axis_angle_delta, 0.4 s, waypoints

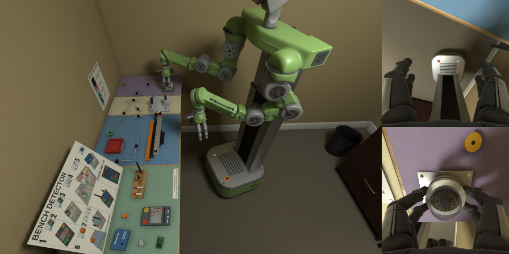R 419 -552 35, 0 0 -100, -32 -95 0, 64, tips 19 -40 146, 18 41 146, -18 40 146, -18 -40 146. L 386 45 102, 0 0 -100, 0 -100 0, 126, tips 18 74 147, 18 -74 147, -18 -74 147, -18 74 147. Base. Camera 684 750 974, -22 -63 -74, -94 34 -1

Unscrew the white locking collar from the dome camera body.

right position: 0.0 -0.1 0.0; rotation: 0.05 0.08 -1.00 0.9; gripper: 5.2; thumb: -0.1 0.0 0.0; index: 0.0 0.0 0.1; middle: 0.0 0.0 0.1; ring: 0.0 0.0 0.1
left position: 0.0 0.0 0.0; rotation: -0.69 -0.72 -0.02 0.1
base: 0.0 0.0 0.0
